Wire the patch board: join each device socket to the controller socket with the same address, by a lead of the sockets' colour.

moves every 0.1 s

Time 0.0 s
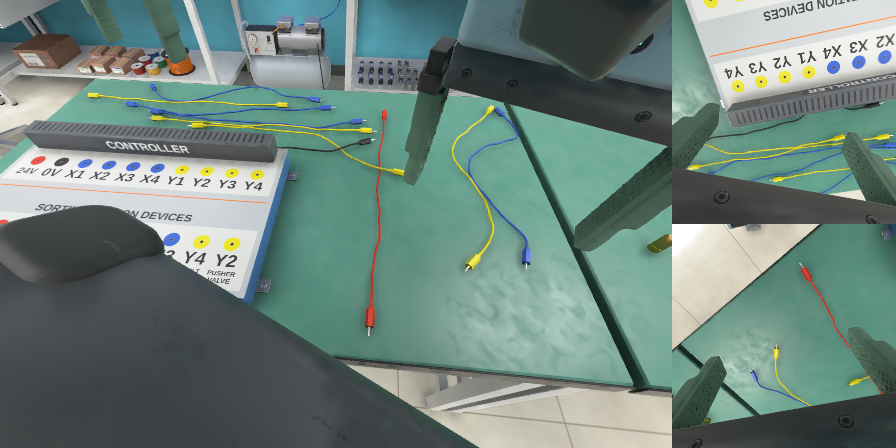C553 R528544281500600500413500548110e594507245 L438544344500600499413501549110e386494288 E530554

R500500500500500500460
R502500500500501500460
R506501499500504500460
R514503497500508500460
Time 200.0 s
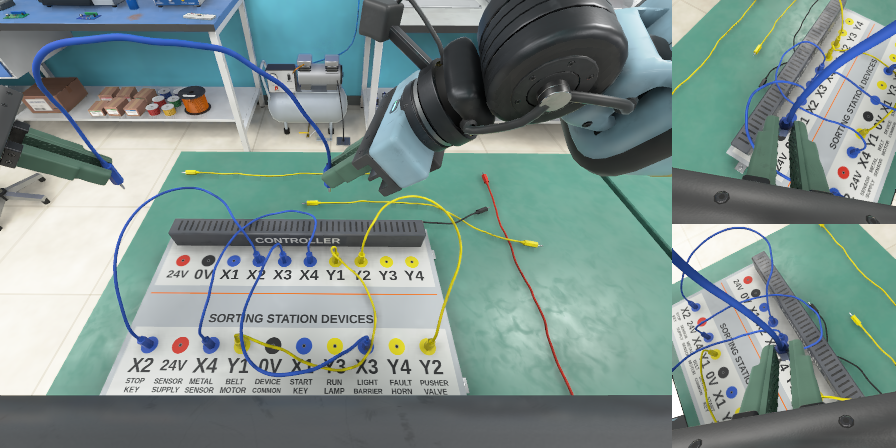C551 R497562313437573526533494594011e609540288 L430563313561573530535509407012e358543232 E500551

B468472498
B472475499
B479481499
B488489499
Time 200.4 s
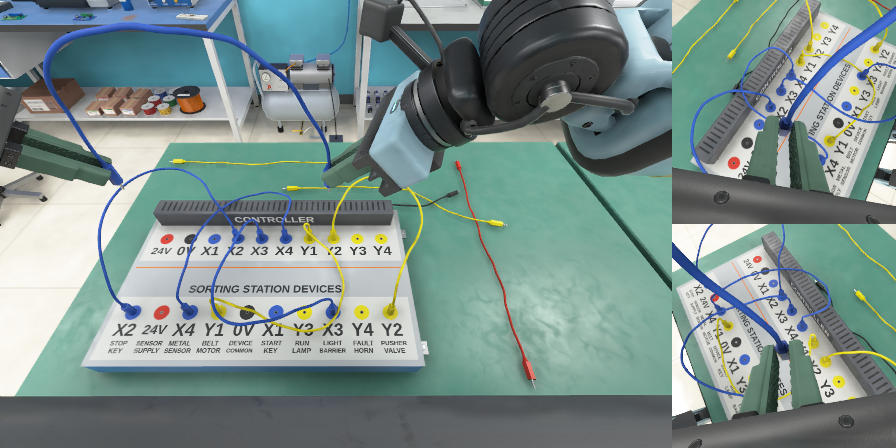C551 R497561313436572527533494594011e606541291 L429562313560573531536510407012e355543235 E500551

hold
hold
hold
hold
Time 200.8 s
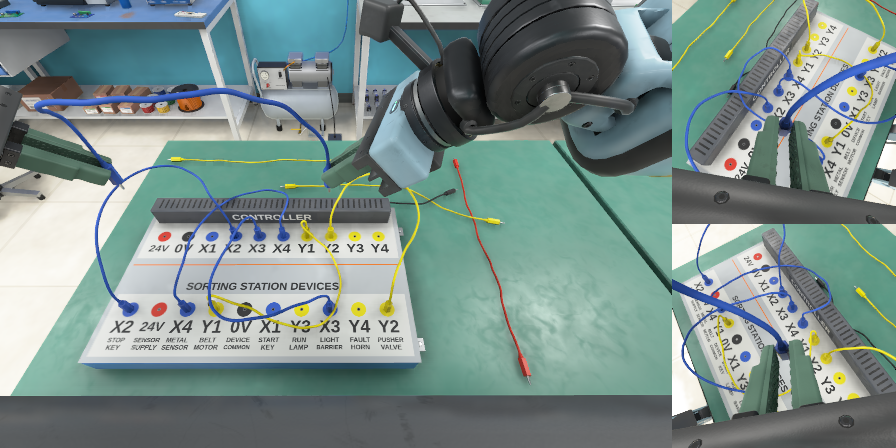C551 R497562313437573526533494594011e607540290 L430563313561573531535510407012e356543234 E500551

hold
hold
hold
hold
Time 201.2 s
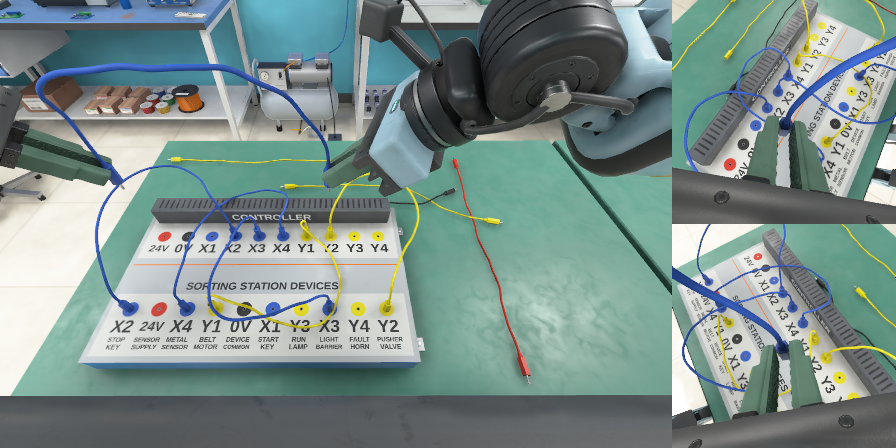C551 R497562313437573526533494594011e607540290 L430563313561573531535510407012e355543234 E500551

hold
hold
hold
hold
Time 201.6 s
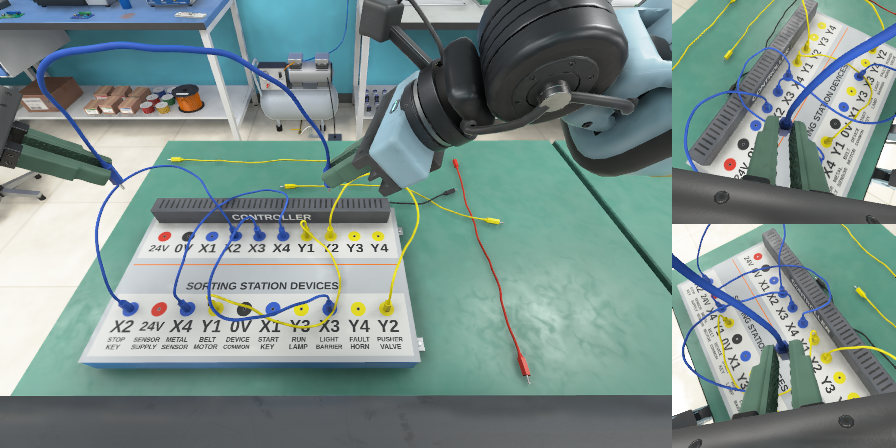C551 R497562313437573526533494594011e607540290 L430563313561573531535510407012e355543234 E500551

R495501497 L501502506
R489502492 L502504514
R480503485 L503508525499500499500
R471504479 L505513533
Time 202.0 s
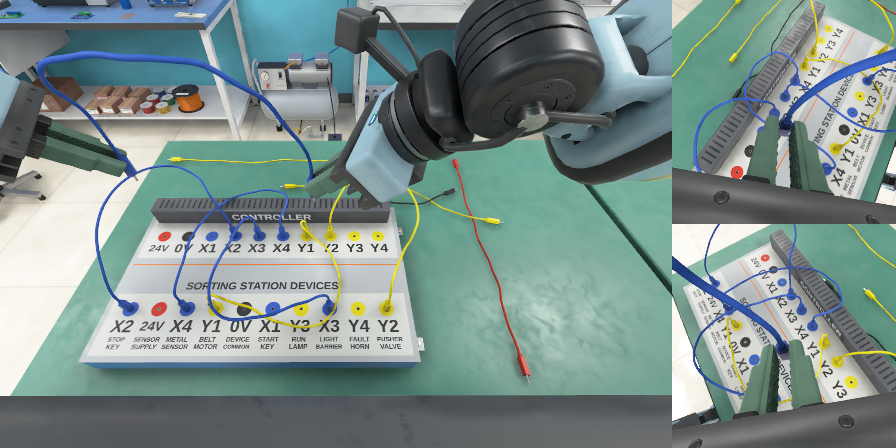C551 R491563308437573527533494594011e603540293 L431565321561573530535509407012e357543239 E500551

R466508476500500501500 L504525530499500499500
R465512474 L503536521
R467519475e467504513 L501542510
R472526479500499501500e471509510 L500543503
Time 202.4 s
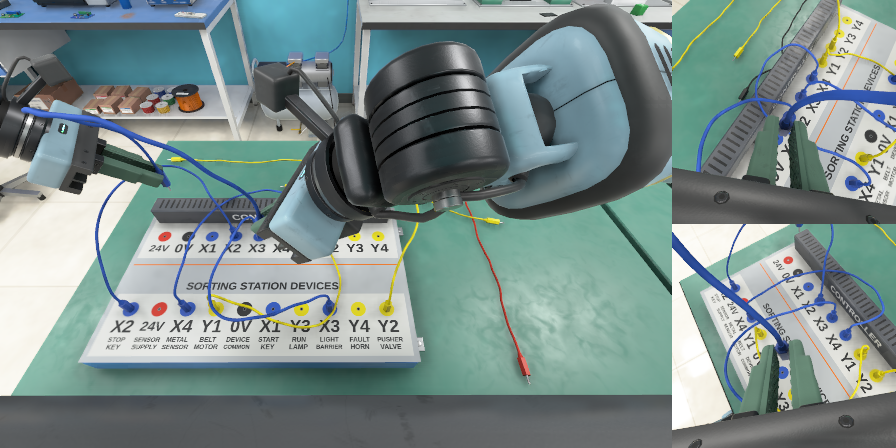C551 R476569298436572527533494594011e588540299 L432581329562573529535508407012e359546247 E500551

R483534487 L500544500
R493539494 L500544500
R498542498 L500544500
R500542499e501527499 L500543500e502507503
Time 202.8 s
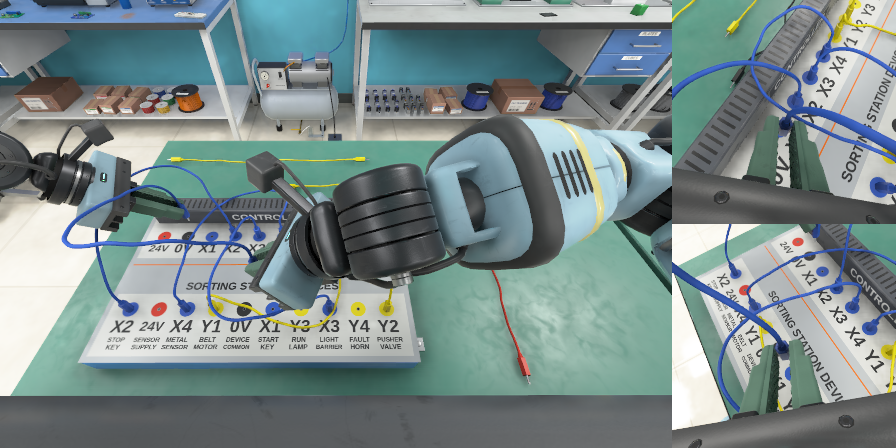C551 R473587295435572526532495595011e583551300 L432600329562573530535508407012e359551246 E500551

R501543500e502527497 L500538500
R500541500e502528496 L501530501
R500540500e501528495 L504521502
R501537500e501525494 L508511504
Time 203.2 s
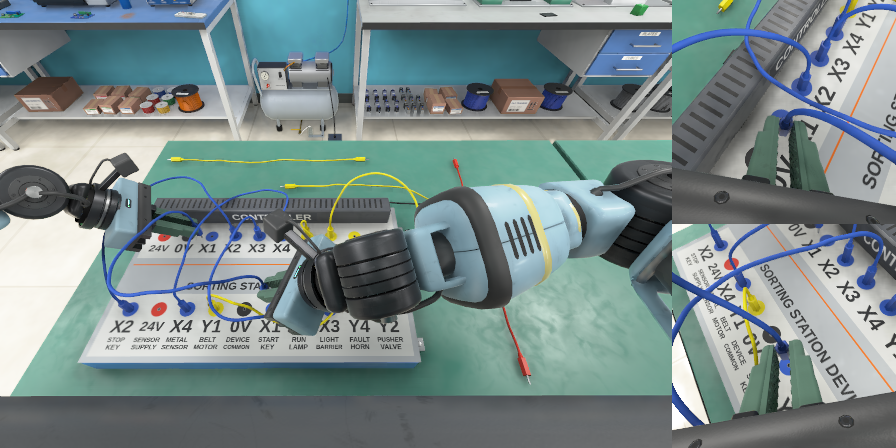C551 R473604295435572526532495595011e584563299 L433612330562573530536508407012e360553248 E500551

R501528500 L510504505
R500518500 L509501506
R500509500 L505500504
hold
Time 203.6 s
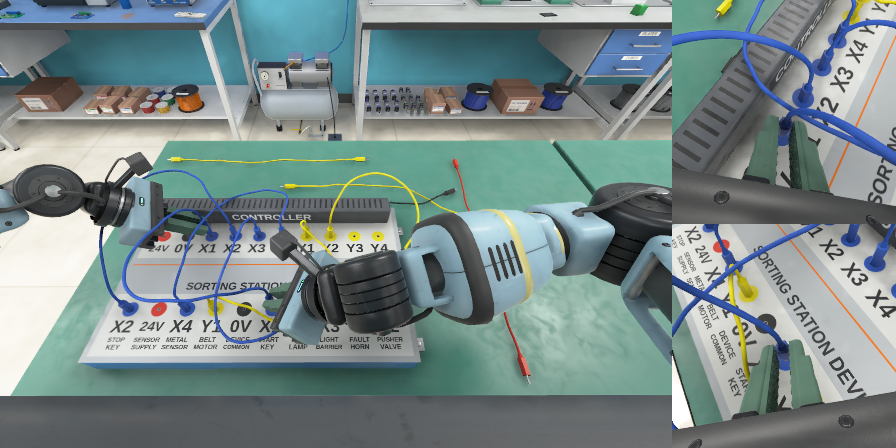C551 R473611295435572526532494594011e584569297 L436613332562573530536508407012e361554252 E500551

L500499500
hold
hold
hold
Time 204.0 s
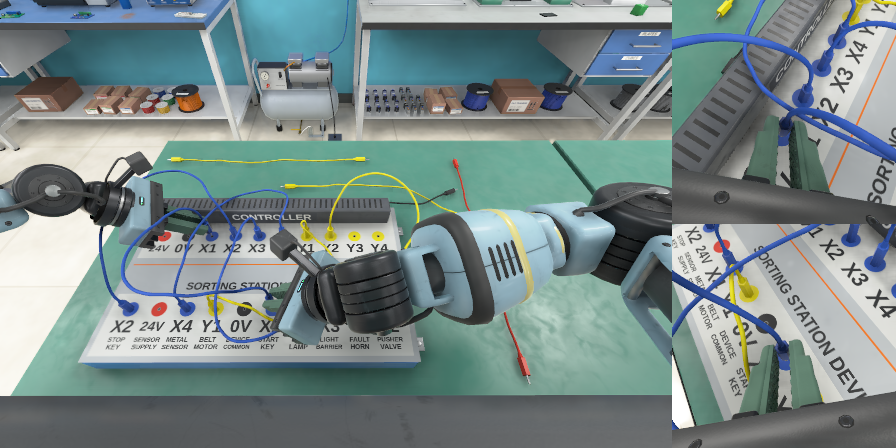C551 R473611295435572526532495594011e584569297 L436612332562573530536508407012e361554252 E500551

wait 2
R500502500
R500505499499500500500 L499501500499500501500
R500506499 L499503500
R500505500 L500504500
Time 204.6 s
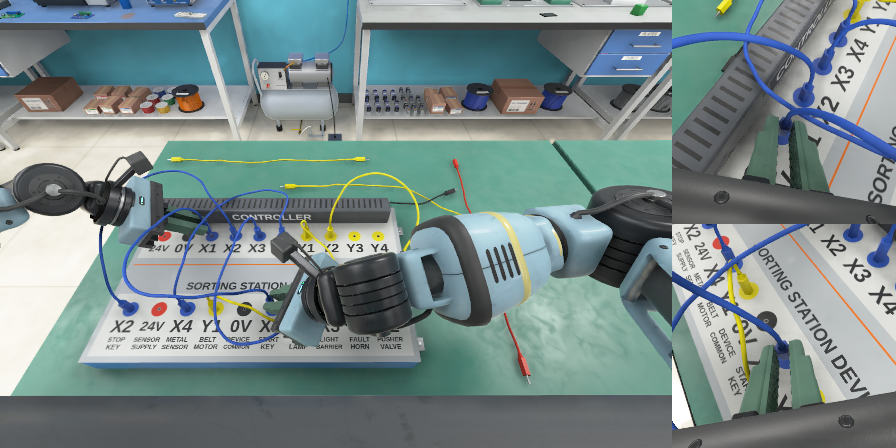C551 R473613295435572526532495595011e584570297 L436613332561574529535507407012e362554252 E500551

R500505500 L500506500
R500506500500501499500 L500507500
R501509500499501498500 L500509499499500501500
R501513500 L500513498
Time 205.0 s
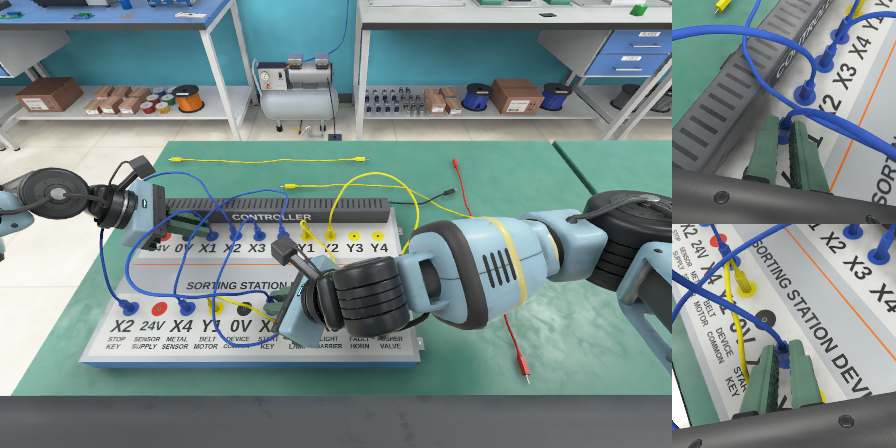C551 R473614295435572527533495594011e584572297 L436615332561573530536508407012e362555253 E500551

R501516500498500497500 L499517497497500502500
R502517500497500496500e496501501 L499519497
R502521501e495502501 L499522497496500503500
R502523501497501495500 L499524497
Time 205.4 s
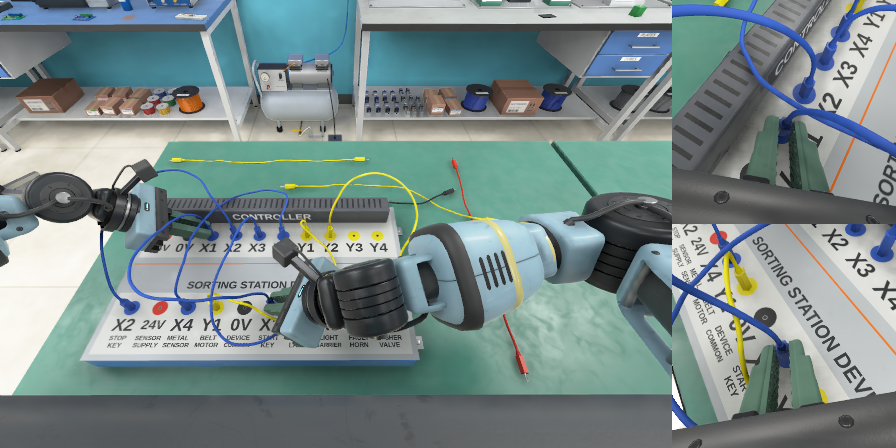C550 R472616296435571526532495594011e584572297 L436616333562573530536508407012e362556254 E500551

R502524502 L499526497495500504500
R502525502 L499527496
L499527496
R502521501496501493500
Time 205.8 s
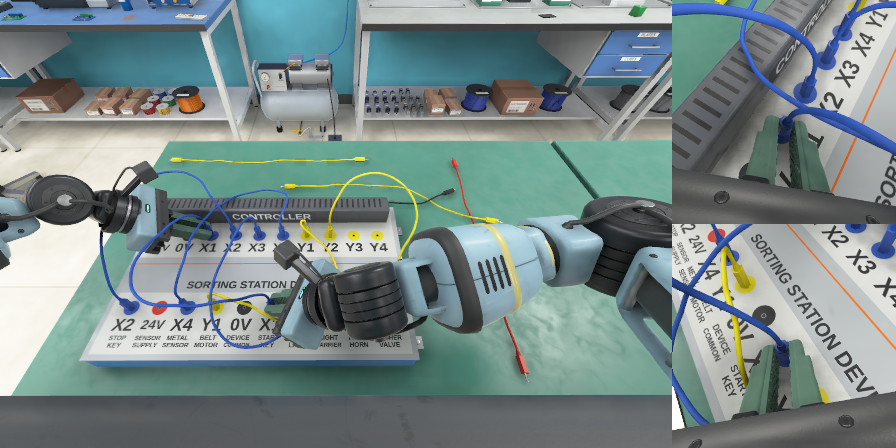C550 R472617296434571527533495594011e584573297 L436617333562573531537508407012e361556254 E500551

hold
hold
hold
hold
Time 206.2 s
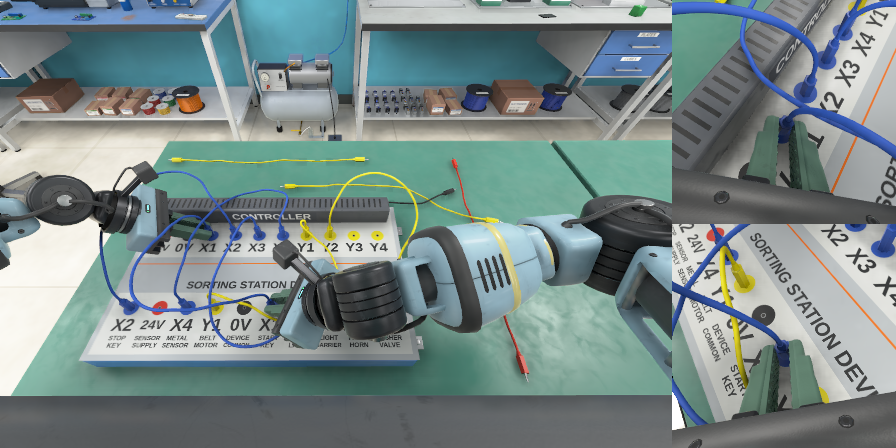C550 R472617296435571527533495594011e583573297 L436617333562573531537508407012e361556254 E500551

hold
hold
hold
L499523496
R502518501497500495500 L498521497
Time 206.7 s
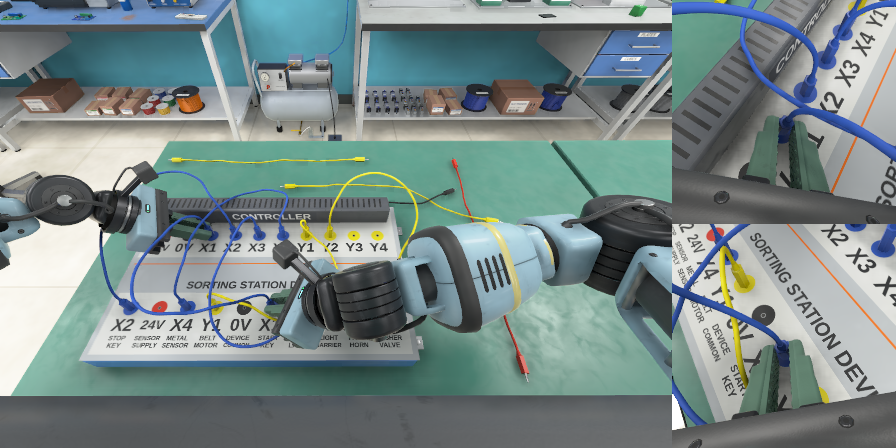C550 R472617296435571527533495594011e583573297 L436617333562573531537508407012e362556254 E500551

R502515501498500496500 L498517498496501503500
R502512501 L498513499498501503500
R501508501499500497500 L498509500499501502500
R501506501499500498500 L498506501
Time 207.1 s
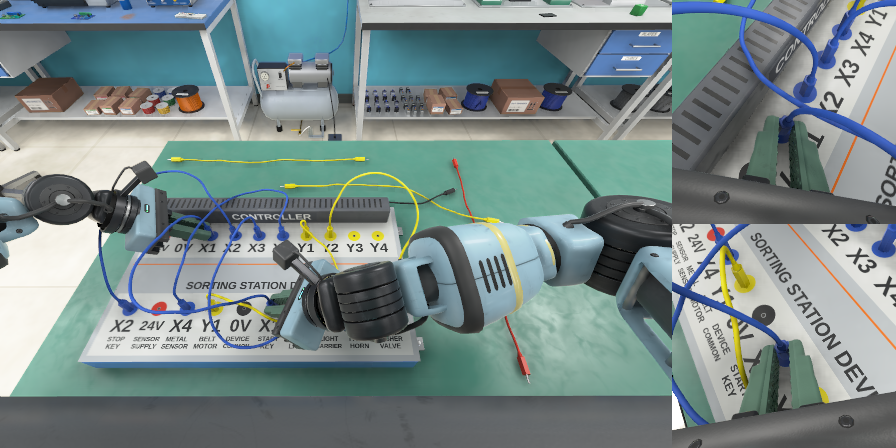C551 R473616295435571526533495594011e584573296 L436617332562573530536507407012e362556253 E500551

R501504501500500499500 L498503501500500501500
R501503501 L499503501500500501500
hold
hold
L498501501
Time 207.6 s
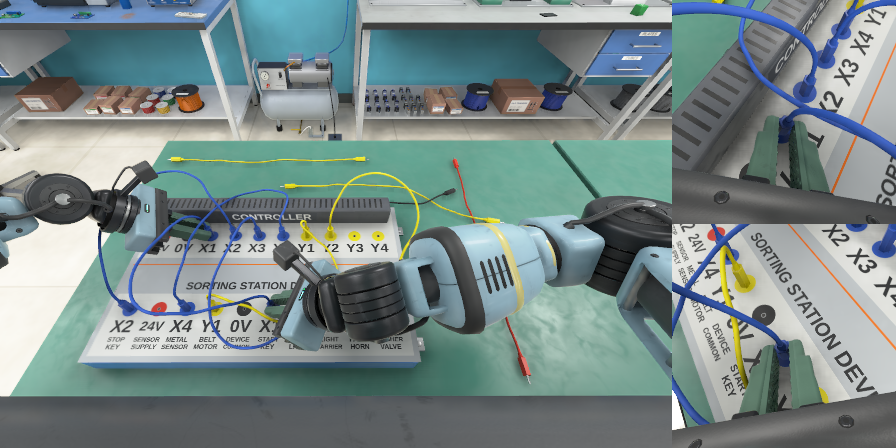C551 R473616295435571526533495594011e584573296 L436617332562573529536507407012e362556253 E500551

L498500501500500501510
L498499501500500501508
hold
hold
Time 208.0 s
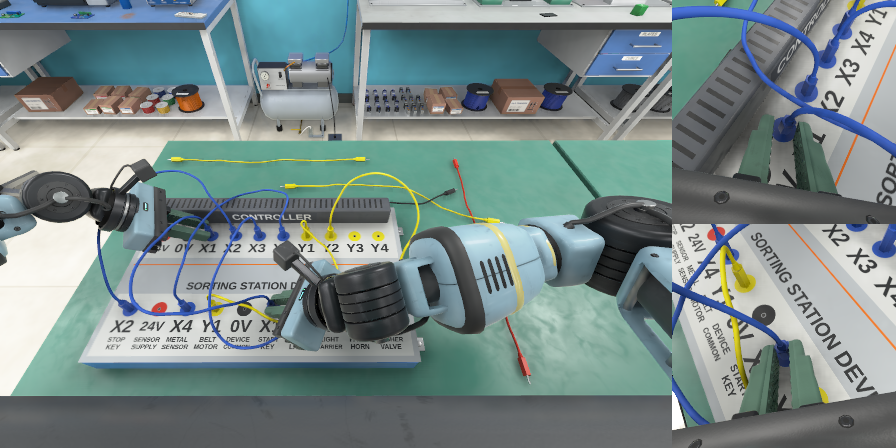C551 R473617295435571526533495594011e584573296 L436616332561573529535508407020e362556253 E500551

L501502500
L502499501499500500500
L503496501497500499500
L503492502496500499500
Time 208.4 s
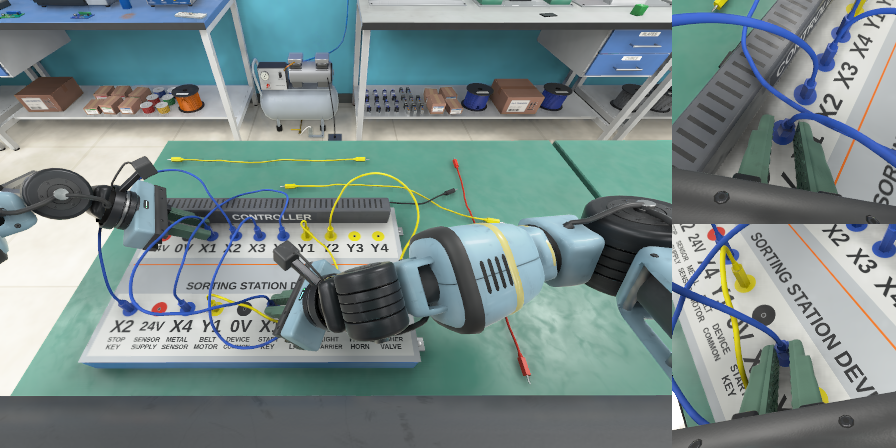C551 R473617295435571526533495594011e584573296 L436615332562573528536506407020e362555253 E500551

L504491502496500499500
L504491502497500499500
L503493502497500499500
hold
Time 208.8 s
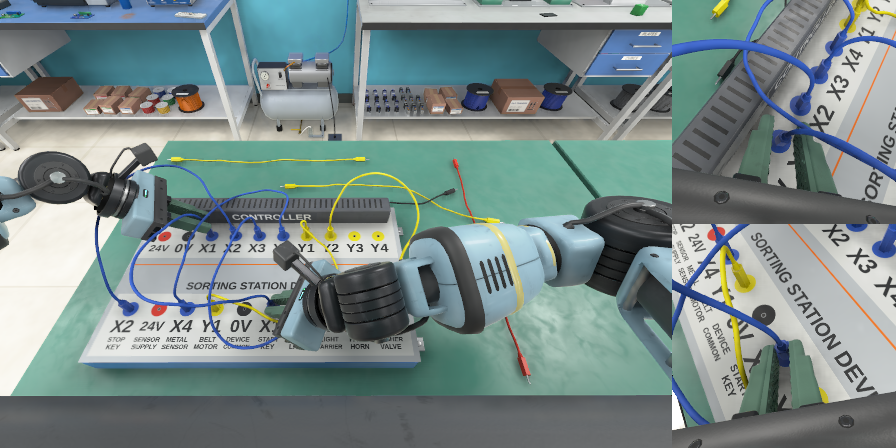C551 R473617295435571526533495594011e584573296 L438611333563574525536501407020e363554255 E500551

hold
hold
L500501500500500500481
hold
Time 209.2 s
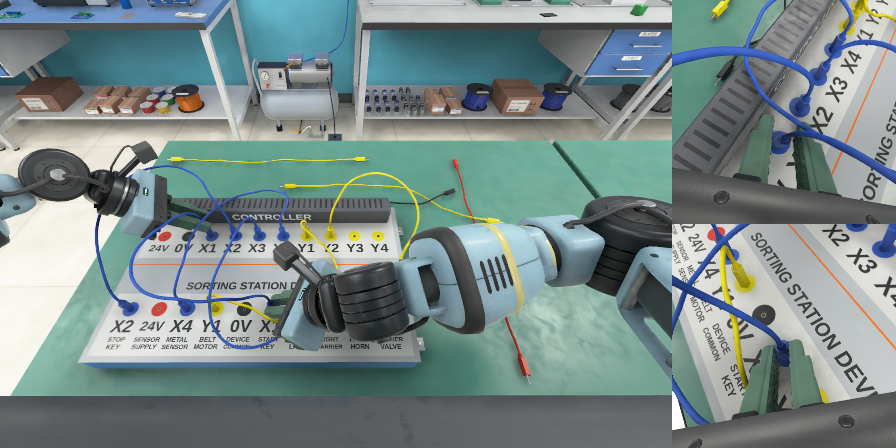C551 R473617295435571526533495594011e584573296 L438611333563574524536500407020e363554255 E500551

hold
hold
hold
hold
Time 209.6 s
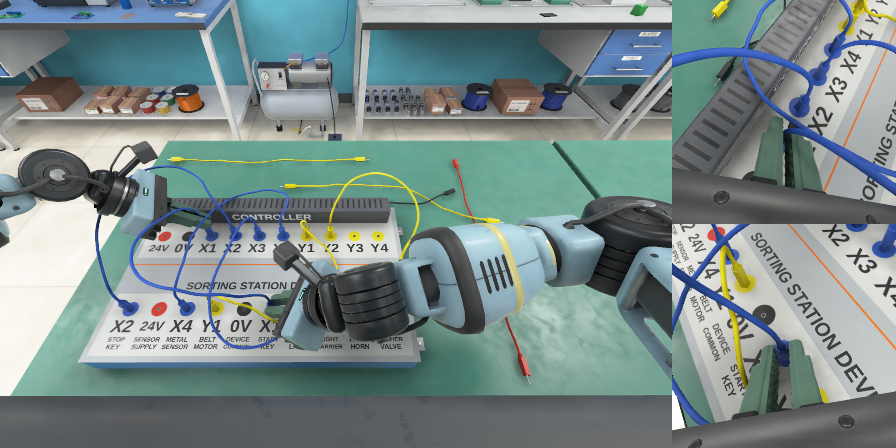C551 R473617295435571526533495594011e584573296 L438610333563574524536500407005e363554255 E500551

L500504500
L500508499499500501500
L500512499
L500517498498500502500
L500521497497500503500
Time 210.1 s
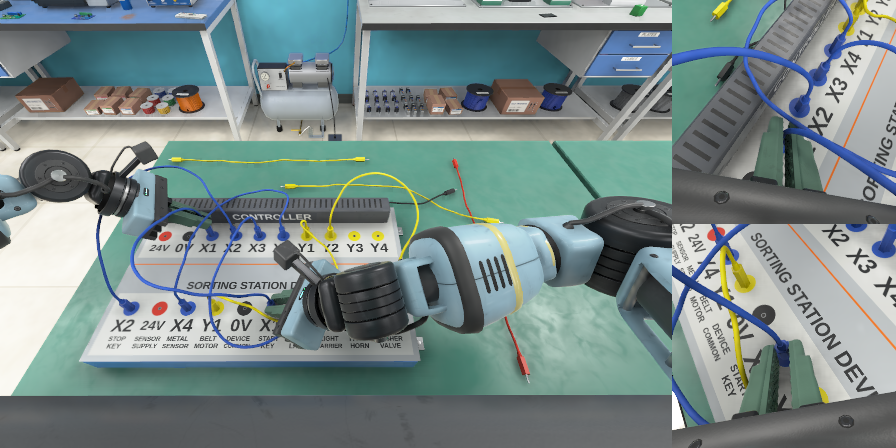C551 R473617295435571526533495594011e584573296 L438611334563573525536501407005e363555256 E500551

L499525496
L499527496496500503500
L499527496496500504500
L499525496
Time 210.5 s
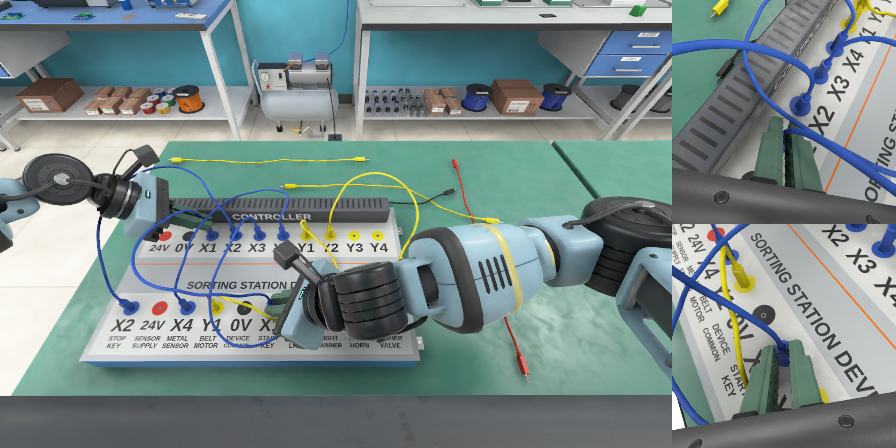C551 R473617295435571526533495594011e584573296 L438612334563574525536501407005e363555256 E500551

hold
hold
L499521497496500503500
L500517498496500502500
L500511499497501501500
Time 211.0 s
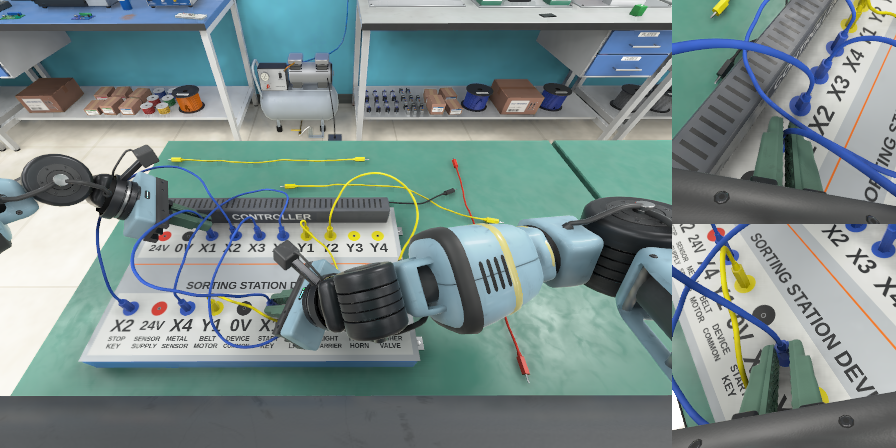C551 R472617295435571526533495594011e584573296 L438612333563574525537501407005e363555256 E500551

L500506500498501501500
L500502501499501500500
L500499501500500500500
L500498502
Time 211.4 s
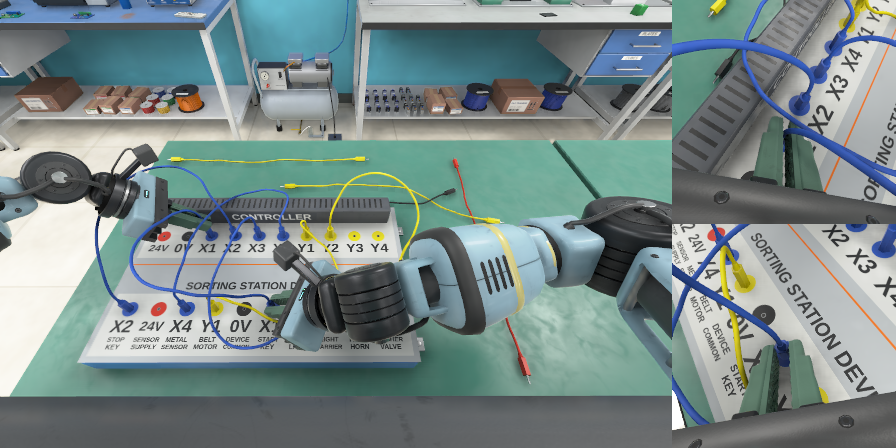C551 R473616295435571526533495594011e584573296 L438611333563574524536500407005e363555255 E500551

hold
hold
R501501501 L500497501
R501500501
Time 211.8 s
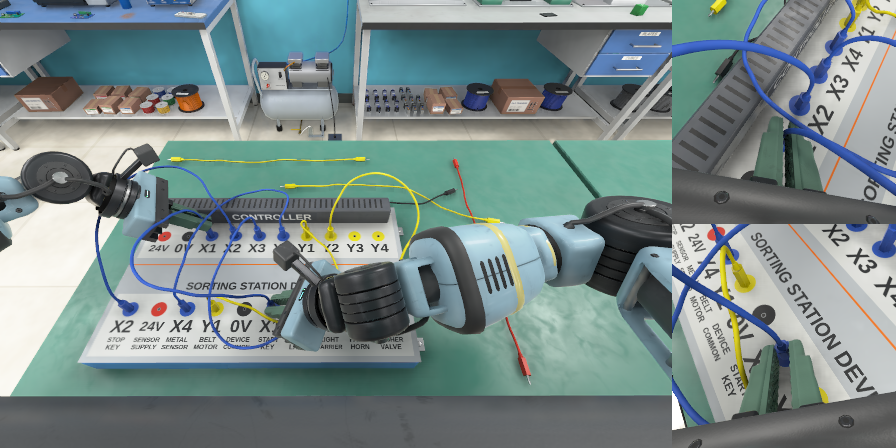C551 R473616294435572526533495594011e585573296 L438612332563574524536500407005e363555255 E500551

hold
hold
R501500501500500499510 L500496501501500499517
hold
hold
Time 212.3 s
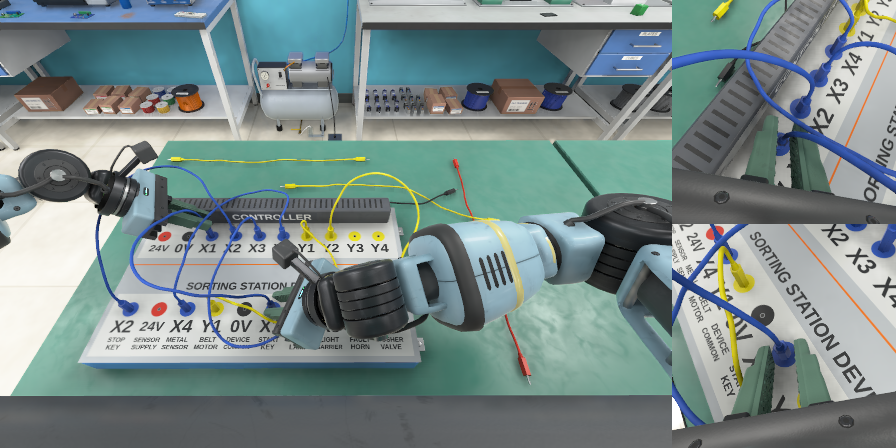C551 R473616295436572526532495595021e584572296 L438610333563573525536501407020e363555255 E500551

hold
R501498499 L498500499
R503492498 L496494498
R507483497e507487502 L493484497
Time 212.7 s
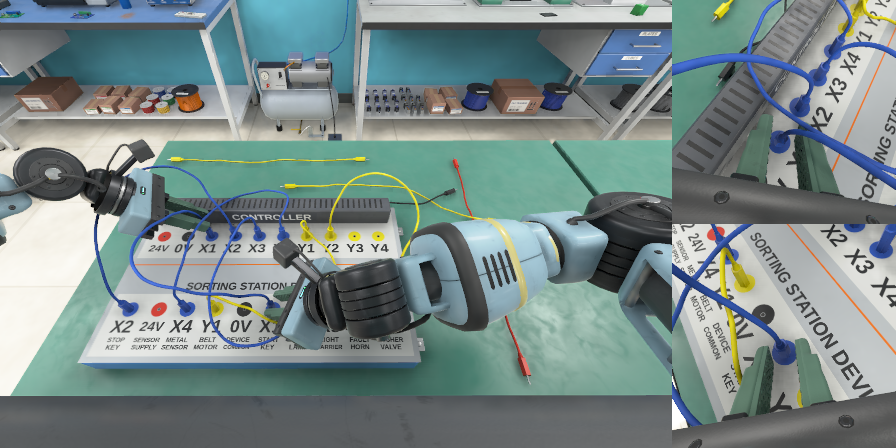C551 R474615294436572526532495594021e585571296 L437609333563573525536500407022e363554254 E500551

R512473496e511480502 L488473495
R516466498500500499500e514472502 L486467496499500502500
R519465502500499496500 L487467498499501505500
R521466510499498492500 L491469503499502508500
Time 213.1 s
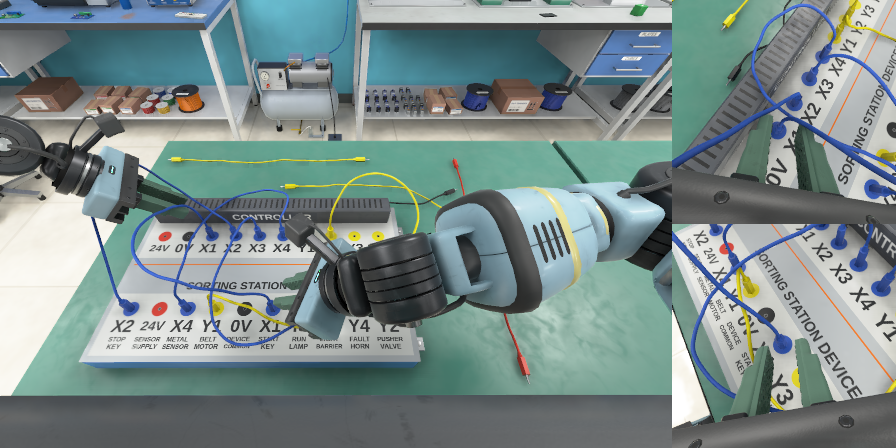C551 R480601294438574526532494595021e590560297 L432597331561576523535500406022e361550251 E500551

R524467518499497487500 L491467510499503512500e507482515
R525467524499496484503 L490461516499504516500
R526469526498496483500 L488455521499505520500
R492511492500501505500 L499502500500500499500
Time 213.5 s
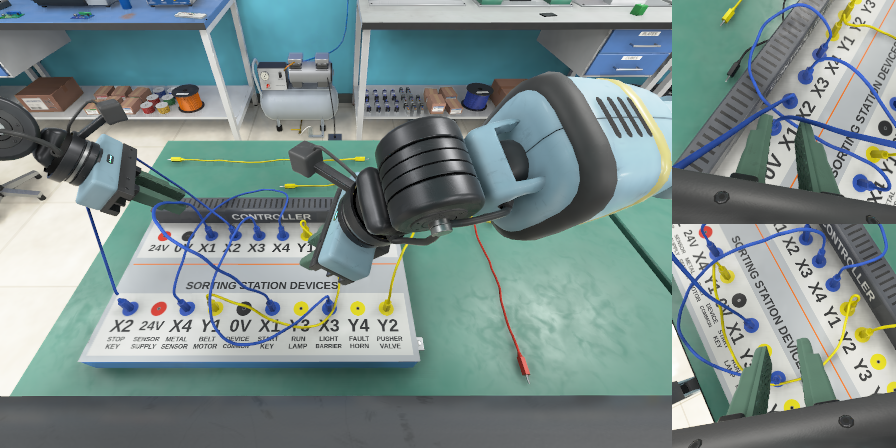C551 R491586303454586522525489596024e594540297 L433594330556580523538500407022e361548252 E500551

L499500501498503502500
hold
hold
hold
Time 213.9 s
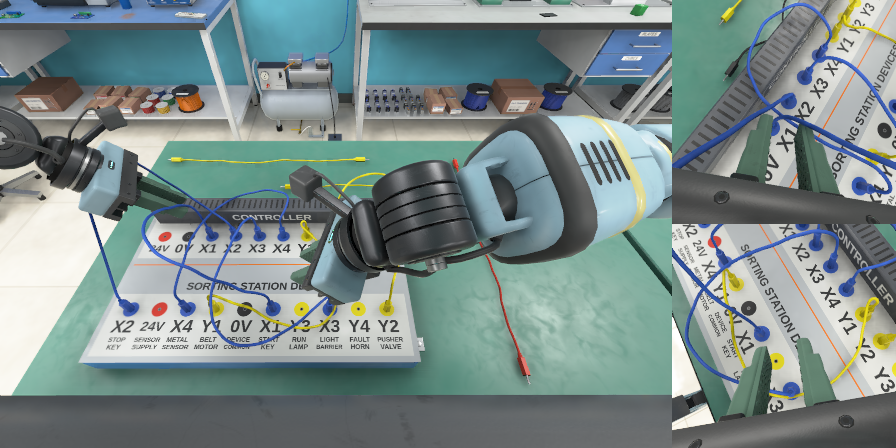C551 R487592299446580524528491595024e593547297 L434596329558579523538499408022e361548251 E500551

L496494503
L497495503
L498496503
L498497503
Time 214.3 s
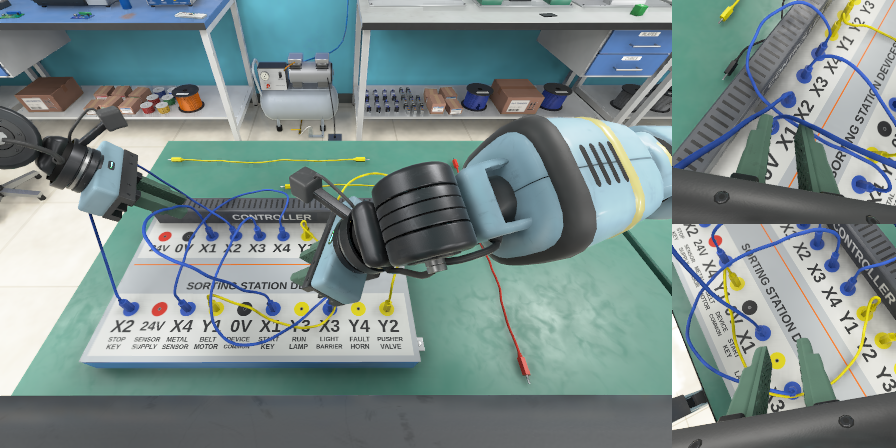C551 R486593298445580524528491595024e593547297 L434596329557579522538499407022e361548251 E500551

L498497502
L498497501
hold
L499498502
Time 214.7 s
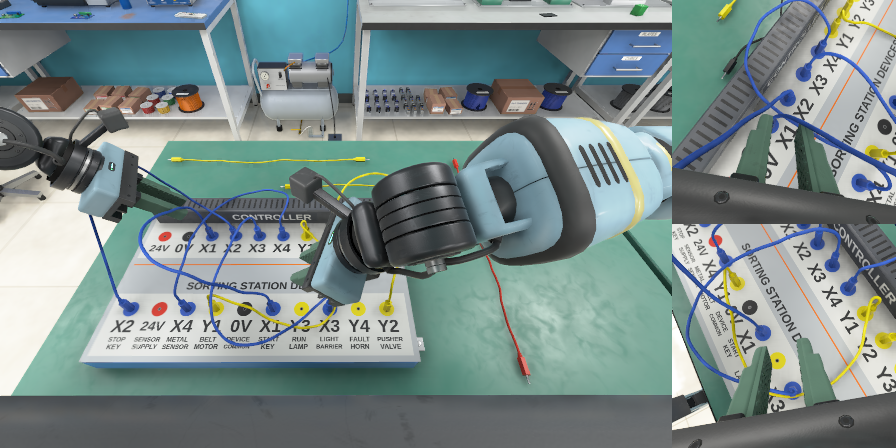C551 R486593298445580524528491595024e593547297 L434596329557579522537499407022e361548251 E500551

L499499502
L499499501
hold
R501497502500500499500 L498498502500501501500
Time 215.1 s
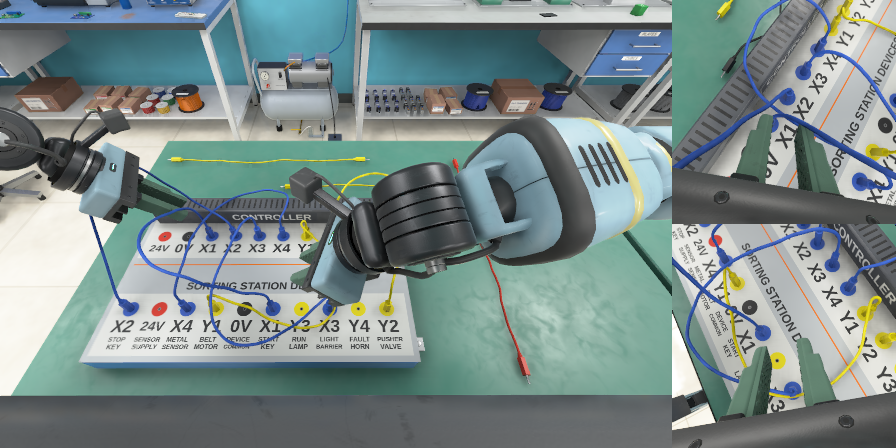C551 R486593298445580524528491595024e593547297 L434597328556580521536499407022e361548252 E500551

R503491504500500498500 L497497502501498499500
R505483506500499496500 L494496503503495496500
R507477507499498494500 L492496504505491493500
R508473509499498493500 L494493505506489490500
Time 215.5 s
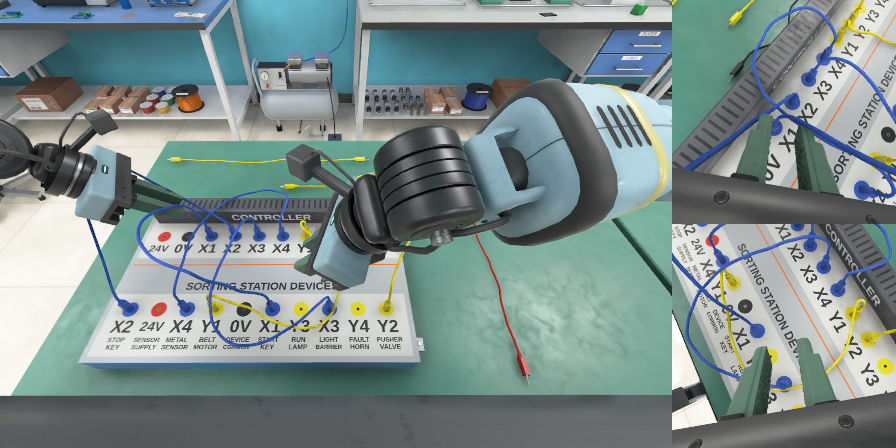C551 R488588300449583523527490596024e593541297 L432596329559576527542500409022e359549247 E500551

R509472511499498492500 L499488507508489487500
R512475512499498491500 L505485508509491486500
R514477514499498490500 L508483509509492487500
R517478519499498488500 L512482507508493489500
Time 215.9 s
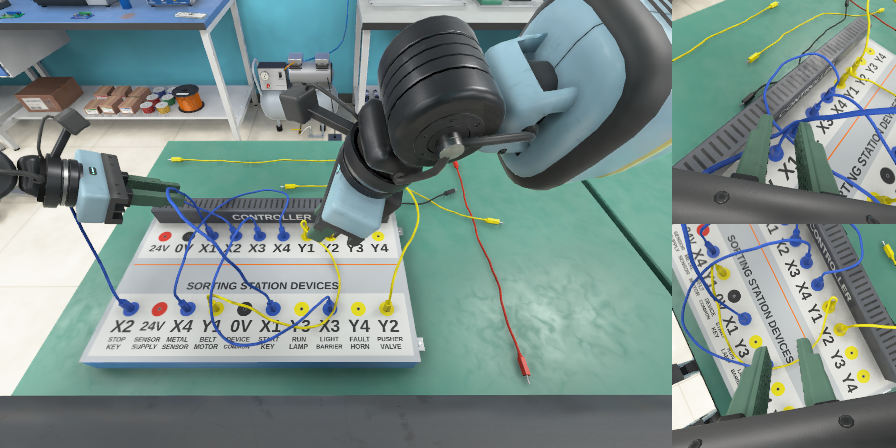C551 R494575306461590520522488597024e593532296 L434590332567558546556501417022e357550241 E500551

R520478522499497487500 L517483504506495491500
R522481523499496486500 L519485501504498494500
R524482525499496485500 L520487499503499496500
R523484525499497485500 L520487498502499498500
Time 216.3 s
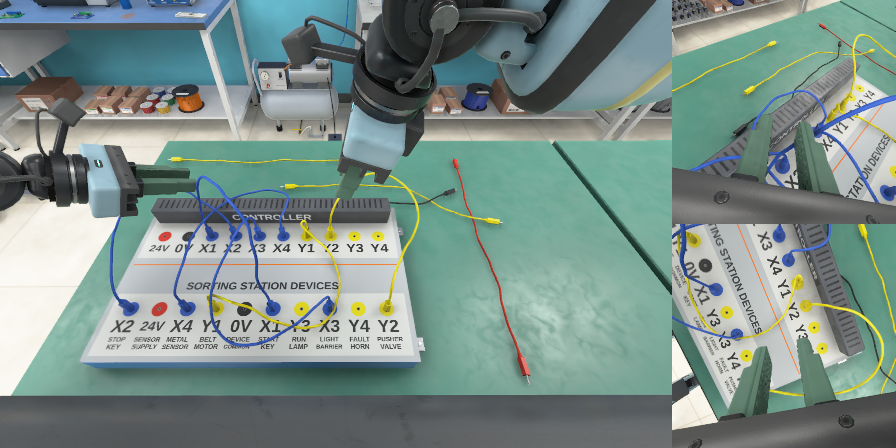C551 R503566316479596517514486598024e590525295 L441583333570548553560501420022e357550242 E500551

R522485524499497485500 L520487498502500498500
R518488518499498488500 L518488498
R512492512500498493500 L515491498501500498500
R506496507500499496500 L509494499
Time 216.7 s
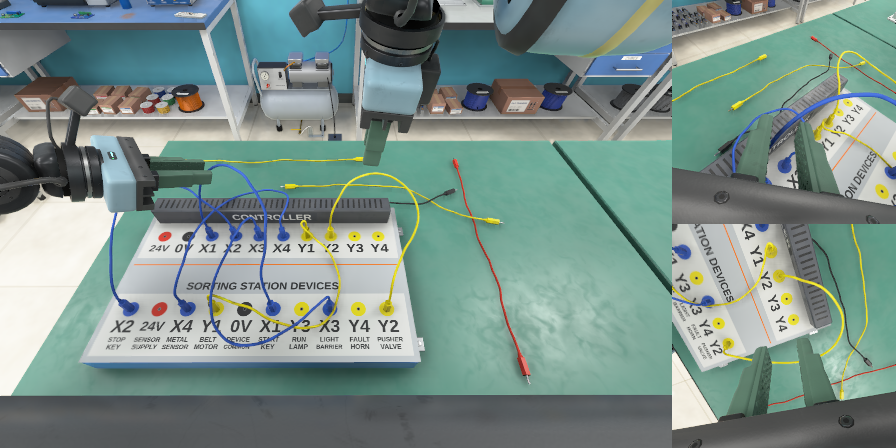C551 R510561324495599515508486599024e587520295 L449578332571545554560501420022e358550245 E500551

hold
hold
L500500500
hold
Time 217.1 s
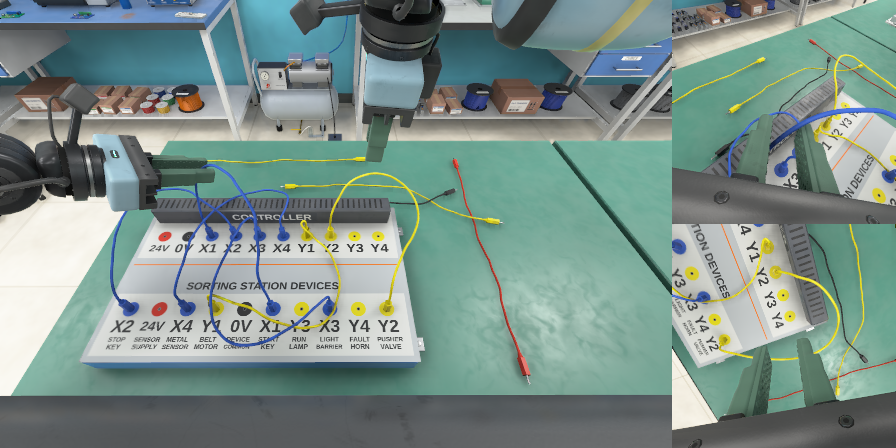C551 R511561325497599514507486599024e586520295 L450578332571544555561501420022e359550246 E500551

hold
hold
hold
hold
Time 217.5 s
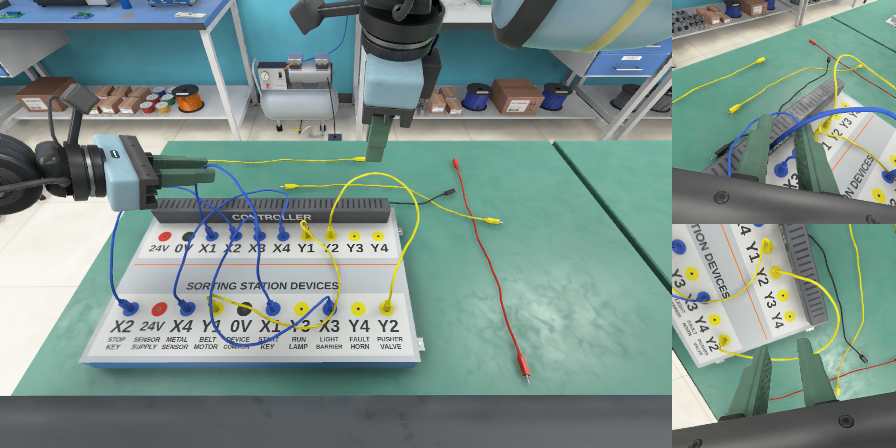C551 R511561325497599515507486599024e586520295 L450578332571544554560501420022e359550246 E500551

hold
hold
hold
hold
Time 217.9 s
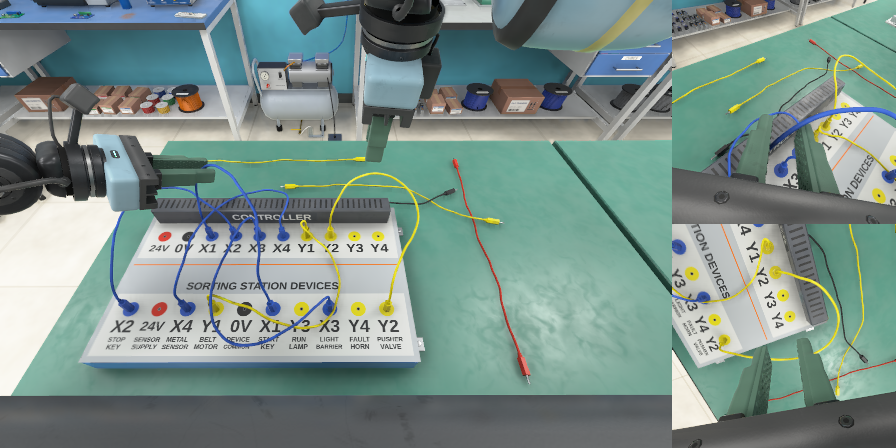C551 R511561325497599515507486599024e586520295 L450578332571544554560501420022e359550246 E500551

hold
hold
L501498499499500501500
L501496498499500502500e500494501
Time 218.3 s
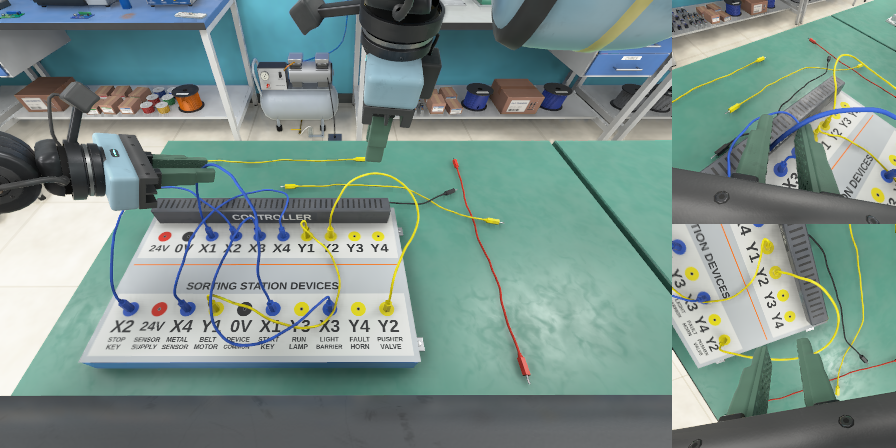C551 R511561325497599515507486599024e586520295 L451577332571545554560501420022e359549246 E500551

L501495498498500502500
L501495498498500502500
L502495498498500502500
L502495498498500503500
